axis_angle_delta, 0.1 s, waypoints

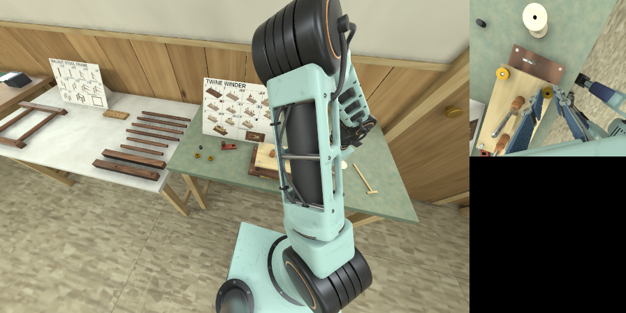R 405 -83 110, 2 -1 -100, -75 -66 -1, 25. Base. Camera -11 155 692, 55 16 -82, 27 -96 0

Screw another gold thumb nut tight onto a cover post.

position: 0.0 -0.1 -0.1; rotation: 0.00 0.00 1.00 2.0; gripper: 3.7
base: 0.0 0.1 0.0
